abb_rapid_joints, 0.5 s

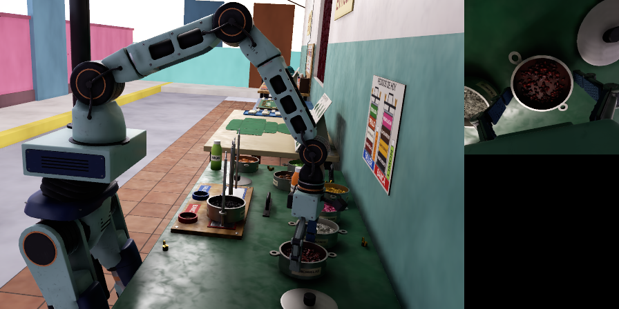R joints -4 60 -8 89 13 33 6, 568 -11 32, -1 0 -100, -28 -96 0, 138. Torso joints 423. Base. Camera 492 -1027 548, -11 96 -25, 99 13 5
MoveAbsJ [-4.2,59.7,-7.7,88.9,12.6,32.7,5.8], vmax, fine, tool0;
g_MoveTo 137.9;
Set_torso [423.0];
Set_base [0.0,0.0,0.0];

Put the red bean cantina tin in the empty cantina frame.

g_MoveTo 86.5;
